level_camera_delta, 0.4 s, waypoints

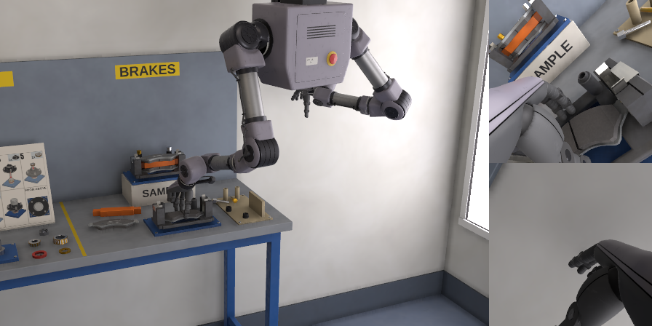R 246 605 2662, -17 90 40, -36 -43 83, 96, tips 15 -12 123, 26 105 124, 5 106 125, -16 106 122, -40 102 103. L -216 883 2150, -9 99 -5, 40 -1 -92, 61, tips 15 -9 124, 24 -85 125, 5 -85 126, -11 -40 66, -27 -38 60. Base. Camera 1783, 0 31 95, 100 -1 0

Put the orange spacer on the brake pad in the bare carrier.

Rt500500500 L480453509500502501491t501490500i499505500m500505500r500500499l500500499 B500500500
